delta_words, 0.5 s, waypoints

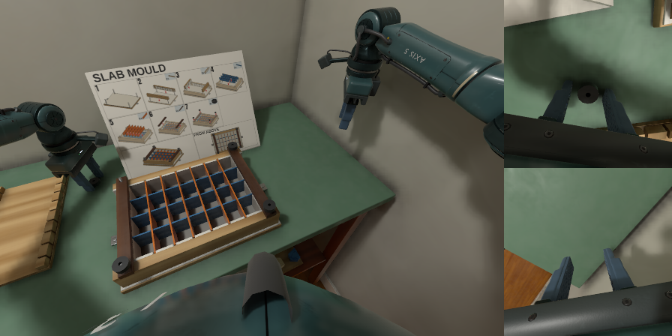R 246 315 488, 0 100 0, 29 0 96, 44. L -455 462 399, 1 100 0, 3 0 -100, 44. Base. Head 3 46. Camera 479, 0 72 70, 100 0 0

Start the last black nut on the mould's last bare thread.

R right 0 L down 2 tipaway 0 close 40 E501500
